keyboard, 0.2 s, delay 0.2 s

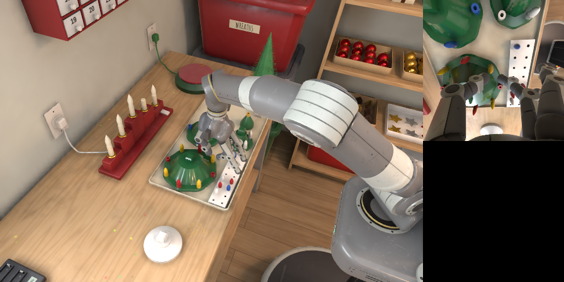R 34 820 741, 0 100 0, 89 1 -46, 16, tips 0 -21 175, 30 98 175, 0 19 178, -30 105 172. Camera 896, 2 72 70, 100 -3 0

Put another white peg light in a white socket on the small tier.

> d3 f6 s45 q5 z2 index 0 4 -3 ring 0 3 -3
